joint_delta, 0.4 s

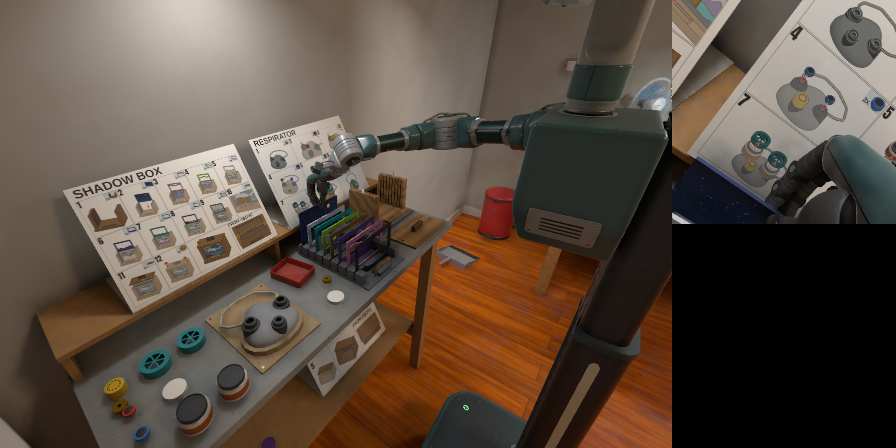R joints 80 18 -86 81 -137 73 -109, 667 30 995, 5 0 -100, 100 -4 5, 0, tips 15 40 125, 24 54 126, 6 54 126, -10 40 65, -21 39 59. Torso joints 754. Base. Camera 24 702 1447, 56 -66 -50, -77 -63 -4

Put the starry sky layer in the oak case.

R569500554513565575454500t502516493i498493497m499492496r500500496l501501495
